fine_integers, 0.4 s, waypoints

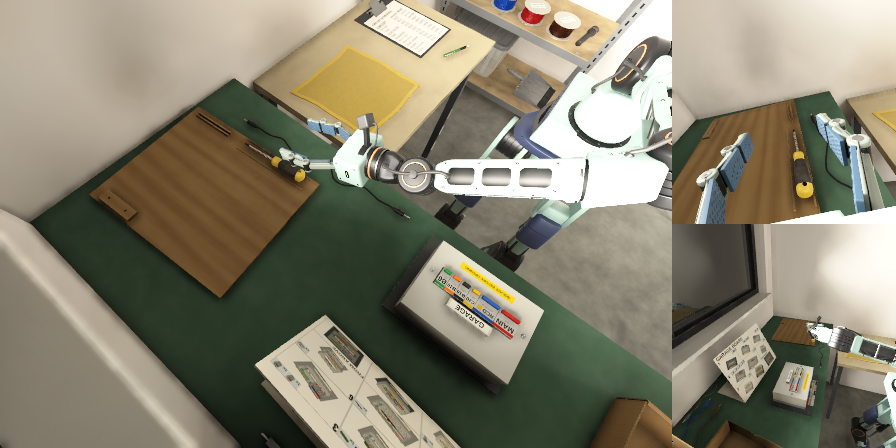R 541 -504 185, 9 -95 -31, -100 -10 0, 90. Base. Camera 878 -175 755, -36 -23 -91, -63 78 6
54093,-50426,18514,15208,-13807,11061,9026,0,0,0

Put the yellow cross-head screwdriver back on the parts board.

done
